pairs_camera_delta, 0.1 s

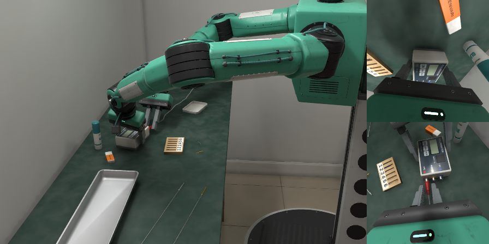R -118 15 1519, -21 95 -22, -94 -13 33, 20. L -178 49 1437, 2 65 76, -92 -28 26, 79. Camera 675, -3 -91 -42

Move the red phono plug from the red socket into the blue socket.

R: position x=-3 y=+5 z=-1 rotation rx=+0.0 ry=+0.0 rz=-0.2 | L: position x=+1 y=+15 z=+7 rotation rx=-0.3 ry=-0.1 rz=+0.0 grip=-19
